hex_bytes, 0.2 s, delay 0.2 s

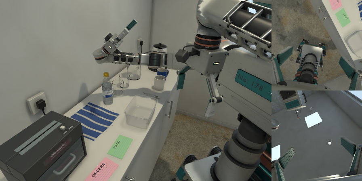R -14 160 863, 67 -70 -24, 24 -10 97, 144. L 191 307 439, 0 100 0, -34 0 94, 144. Camera 656, 2 53 85, 100 -3 0

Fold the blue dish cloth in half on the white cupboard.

9A3616802A65A6365B000800801800800800801000
